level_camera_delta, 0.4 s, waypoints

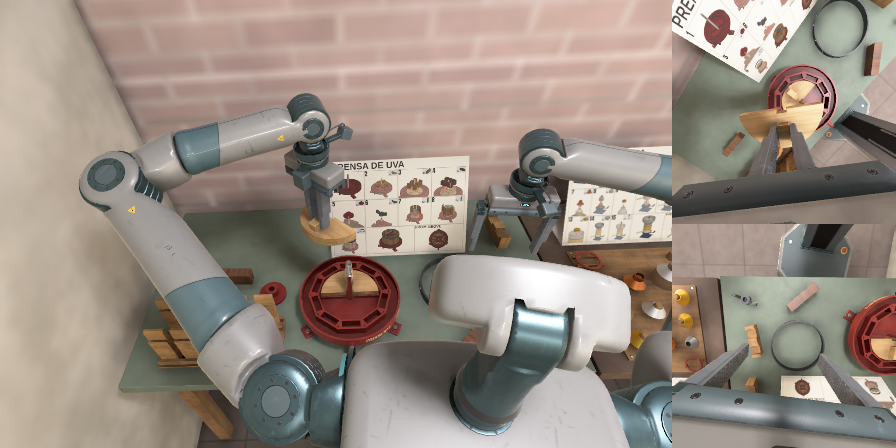R 357 675 574, 0 100 0, -99 0 12, 128. L -66 603 608, 0 100 0, 73 0 -68, 21. Base. Camera 925, -3 71 70, 100 5 0

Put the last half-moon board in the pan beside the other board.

R500500500500500500500 L558515422500422499479 B500500500
